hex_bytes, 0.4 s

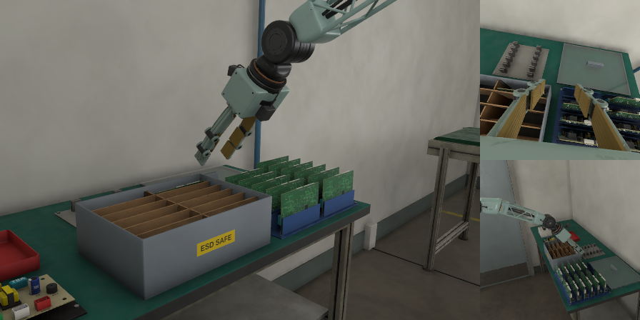R -54 240 1047, -45 79 42, 68 0 74, 79. Base. Camera 1160, 1 24 97, 100 -2 0

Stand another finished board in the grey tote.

7BCC3F7EA7E869F83E823800800800
